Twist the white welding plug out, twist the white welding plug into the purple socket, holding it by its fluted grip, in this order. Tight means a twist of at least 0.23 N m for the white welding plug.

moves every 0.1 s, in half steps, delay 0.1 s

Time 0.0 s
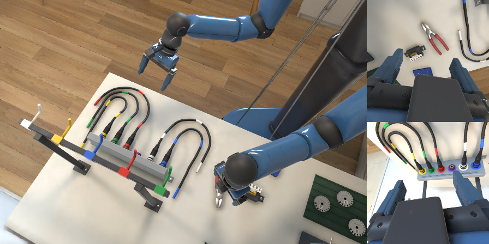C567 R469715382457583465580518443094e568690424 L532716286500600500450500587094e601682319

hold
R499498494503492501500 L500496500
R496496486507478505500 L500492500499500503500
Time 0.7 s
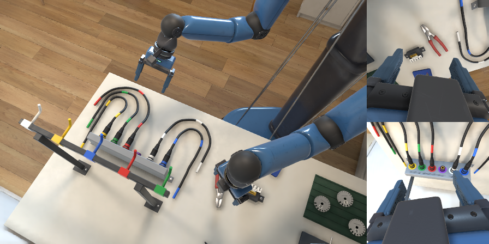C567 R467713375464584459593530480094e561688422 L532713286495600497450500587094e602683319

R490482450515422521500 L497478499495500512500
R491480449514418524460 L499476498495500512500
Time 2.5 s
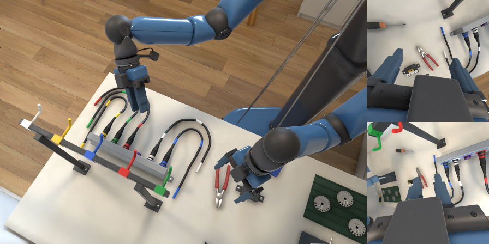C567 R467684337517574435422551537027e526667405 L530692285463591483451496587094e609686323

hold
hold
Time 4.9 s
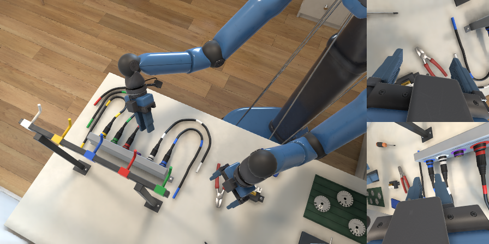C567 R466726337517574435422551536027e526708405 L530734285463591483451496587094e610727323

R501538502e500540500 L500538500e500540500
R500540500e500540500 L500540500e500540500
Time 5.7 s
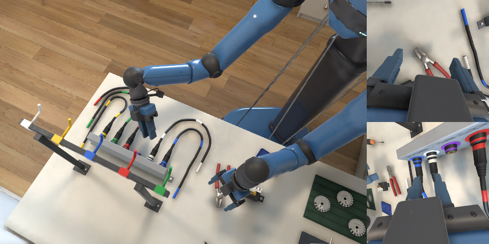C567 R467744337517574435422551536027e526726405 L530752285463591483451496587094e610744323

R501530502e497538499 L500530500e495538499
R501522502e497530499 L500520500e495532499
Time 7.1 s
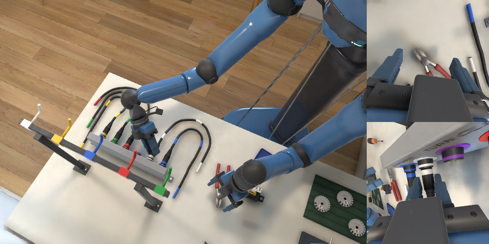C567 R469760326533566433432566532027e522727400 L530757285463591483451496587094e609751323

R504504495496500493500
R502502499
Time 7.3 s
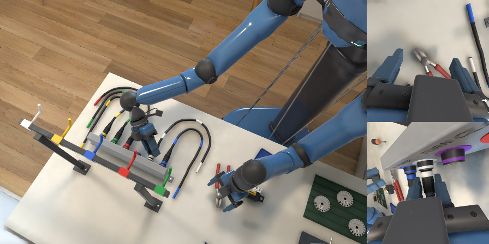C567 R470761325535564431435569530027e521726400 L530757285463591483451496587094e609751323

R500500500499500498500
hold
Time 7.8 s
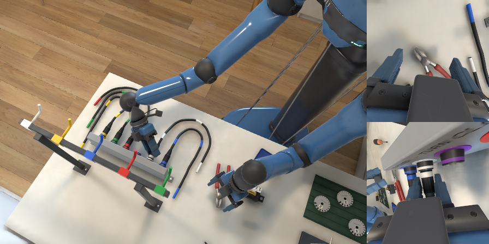C567 R470761325536563431436570530027e521726400 L530757285463591483451496587094e609751323

hold
hold
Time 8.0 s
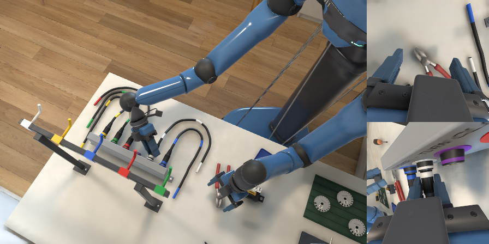C567 R470761325536563431436570530021e521726400 L530757285463591483451496587094e609751323

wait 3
R500500500503500505500
R500500500505500513500
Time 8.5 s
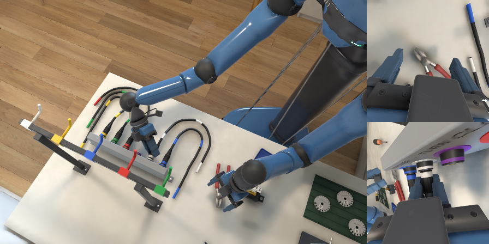C567 R470761325536563431435570530021e521726400 L530757285463591483451496587094e609751323

R498500501513500527500
R498502501519500540500
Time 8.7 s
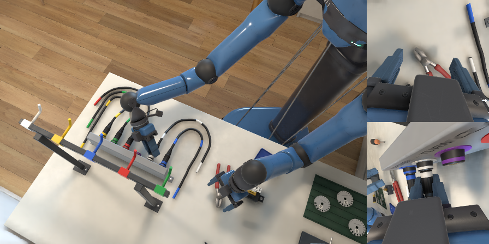C567 R470761325533566432433567532021e522727400 L530757285463591483451496587094e609751323

R497502502521500544500
R497500502521500544500
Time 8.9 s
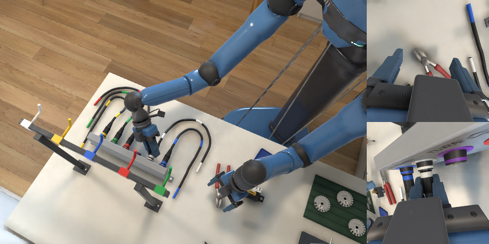C567 R469762325523574437424554536021e526730399 L530757285463591483451496587094e609751322

R497500502520500546500
R497500502520498546500
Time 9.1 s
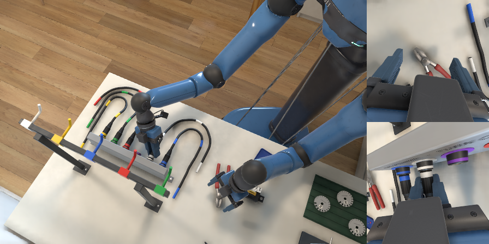C567 R469762326506584445415533541021e532735397 L530757285463591483451496587094e609751323

R497500502519498545500
R497500502519498545500
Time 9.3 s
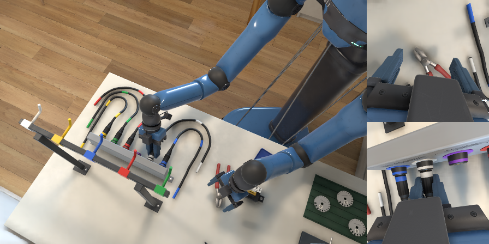C567 R469762326495587451411518542021e535736397 L530757285463591483451496587094e609751323

R497498502519498545500
R497498502519498545500
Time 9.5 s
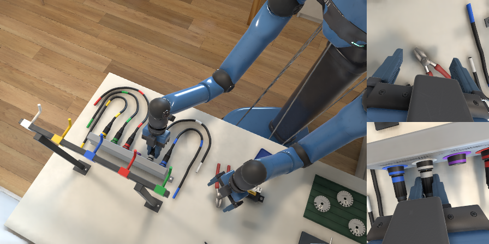C567 R468762326476588460410495543021e542740396 L530757285463591483451496587094e609751323

R497498502519498545500
R497498502519498545500
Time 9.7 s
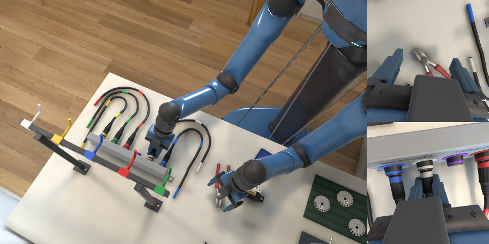C567 R468762326461586467412476542021e547742396 L530757285463591483451496587094e609751323

R497498502521498544500
R497498502520498542500
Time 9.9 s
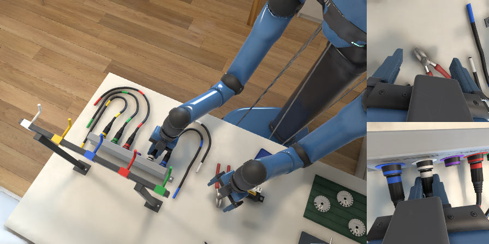C567 R467762326450582472416462540021e549743396 L530757285463591483451496587094e609751323

R498498504520498542500
R499496505520498542500
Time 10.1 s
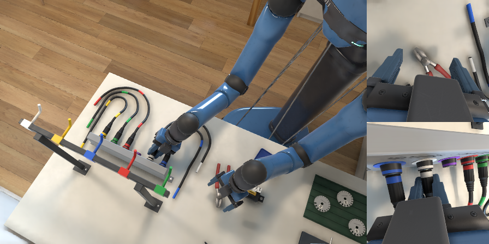C567 R467762327434572480426442535021e556746396 L530757285463591483451496587094e609751323

R501496506514498531500
R504498507507498517500
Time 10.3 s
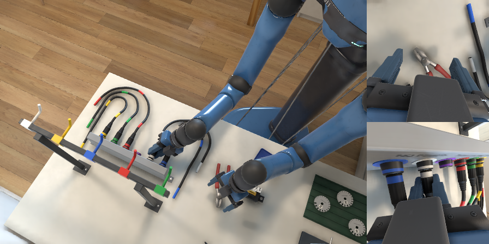C567 R466761327423562485436429530021e558747397 L530757284463591483451496587094e609751322

R504498507
hold
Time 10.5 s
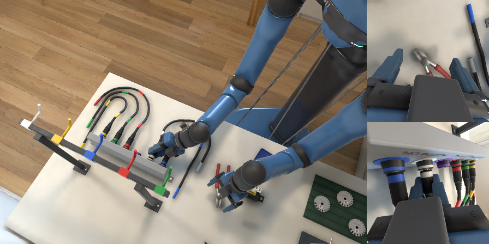C567 R467761328421559485439426528021e559748398 L529757285463591483451496587094e609751323

hold
hold
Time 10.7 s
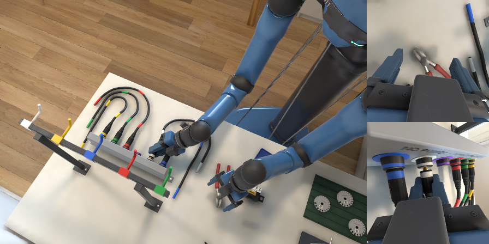C567 R467761328421559485439426528021e559748398 L530757285463591483451496587094e609751323

R503498505
R506498510
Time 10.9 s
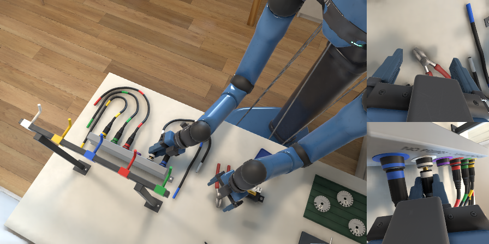C567 R467761328421559485439426528021e559748398 L530757285463591483451496587094e609751323

R506498515499500498500
R507498517
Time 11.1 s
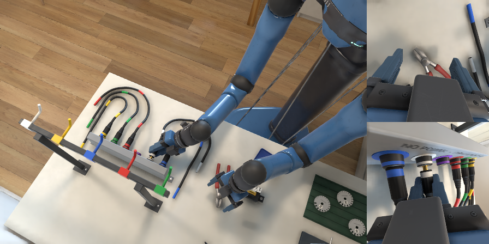C567 R467761329421559485439426528021e560748399 L530757285463591483451496587094e609751323

R498496517
R487492517
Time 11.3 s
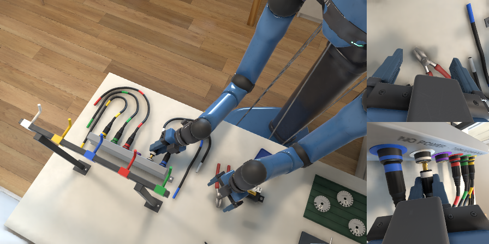C567 R468761331421560485438427529021e561749400 L530757285463591483451496587094e609751323

R473492518
R463494519
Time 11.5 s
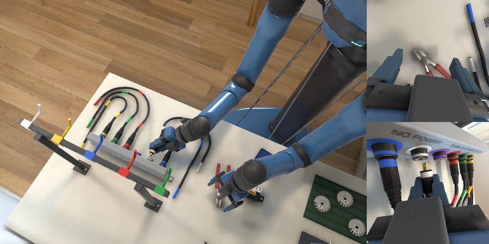C567 R466760333421560485438427529021e560749401 L530757285463591483451496587094e609751323

R460498519
R464502514
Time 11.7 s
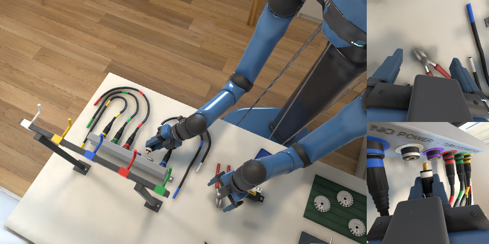C567 R463760335421560485438427529021e558748401 L530757285463591483451496587094e609751323

R472506507
R480506502
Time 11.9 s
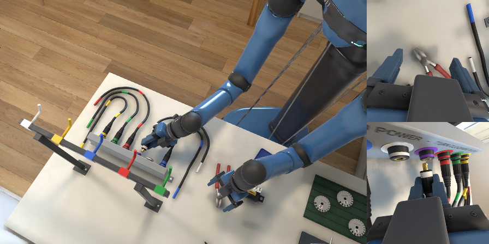C567 R458760336421560485438427529021e557748401 L530757285463591483451496587094e609751323

R491502501
R498500501
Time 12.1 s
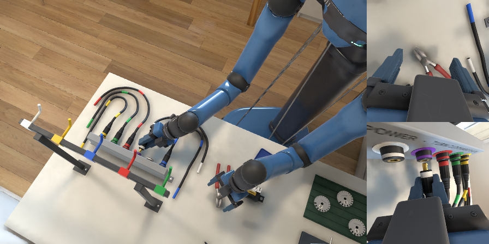C567 R456761336421560485438427529021e555747401 L530757285463591483451496587094e609751323

hold
hold
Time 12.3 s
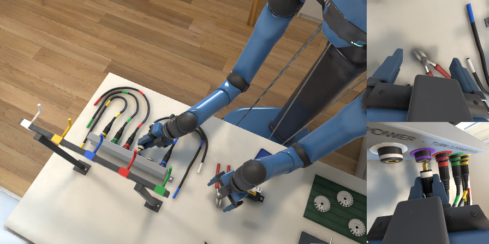C567 R456761336421560485438427529021e555747401 L530757285463591483451496587094e609751323

R500500496
R498500492
R496498489
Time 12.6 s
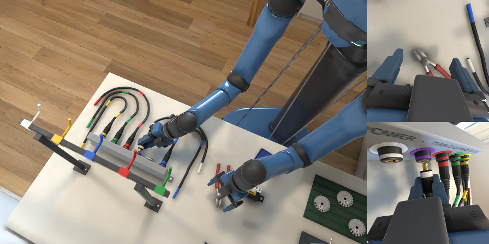C567 R456761336421560485438427529021e555747401 L530757285463591483451496587094e609751323

R496498489
hold
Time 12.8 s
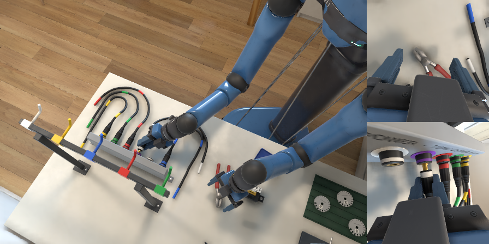C567 R455761335421560485438427529021e554746399 L530757285463591483451496587094e609751323

hold
hold
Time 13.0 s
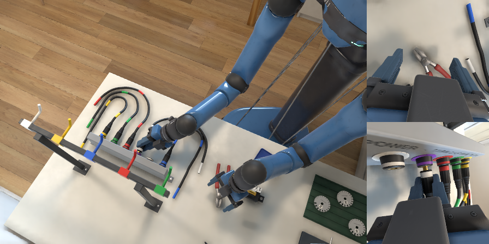C567 R455761334421560485438427529021e554746399 L530757285463591483451496587094e609751323

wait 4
R499496494
R497496490
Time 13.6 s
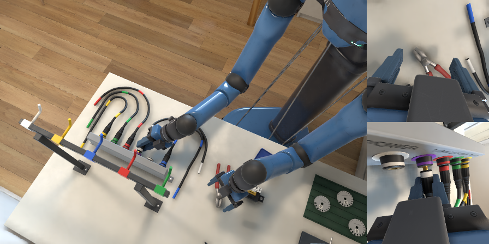C567 R454761334421560485438427529021e554746399 L530757285463591483451496587094e609751323

R497496490
R498496492
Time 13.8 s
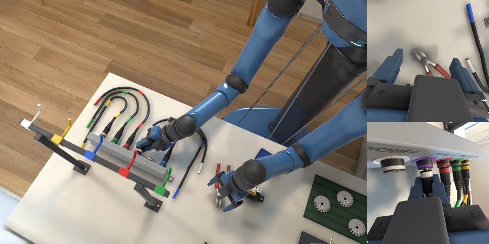C567 R454761333422560485438427529021e553745398 L530757285463591483451496587094e609751323

R500496496498500497500
R500498496494498490500
